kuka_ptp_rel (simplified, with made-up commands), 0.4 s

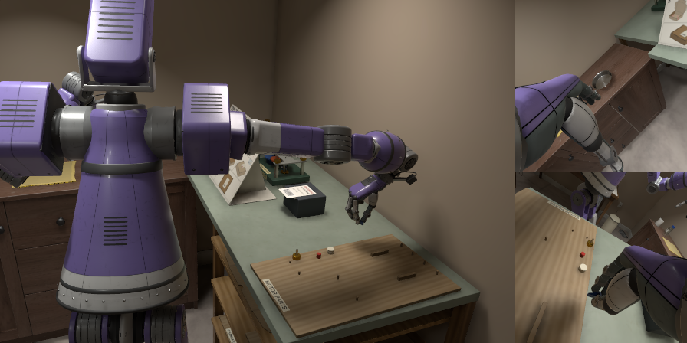R joints 40 84 -54 31 129 -105 -151, 167 -646 103, -1 1 -100, -2 100 1, 4, tips 15 36 124, 24 55 126, 6 55 125, -10 43 56. L joints 60 32 -26 116 34 -108 37, 496 175 246, 0 0 -100, -100 0 0, 96, tips 15 12 123, 21 -106 124, 4 -106 125, -13 -107 122. Torso joints 514. Base. Camera -908 -186 725, 91 -12 -39, -11 -99 4

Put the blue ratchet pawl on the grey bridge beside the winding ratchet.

R: PTP_REL {A1 11.81, A2 -5.67, A3 0.04, A4 -11.47, A5 -7.11, A6 -2.22, A7 6.34}
R: GRIP(0.0)
L: PTP_REL {A1 -0.21, A2 0.03, A3 -0.04, A4 -0.05, A5 -0.06, A6 0.16, A7 -0.01}
